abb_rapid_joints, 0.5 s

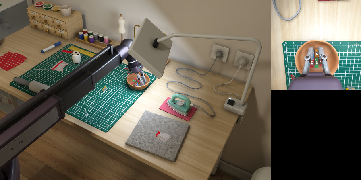R joints -43 162 162 -25 -88 -95, 703 488 34, 32 -29 -90, -67 -74 0, 13. Torso joints 461. Camera 407 -594 943, 18 74 -65, 97 -23 0
MoveAbsJ [-42.6,161.8,161.8,-25.2,-87.7,-94.6], vmax, fine, tool0;
g_MoveTo 13.0;
Set_torso [460.5];

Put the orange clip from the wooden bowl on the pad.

MoveAbsJ [-41.4,162.5,162.5,-19.1,-87.8,-95.9], vmax, fine, tool0;
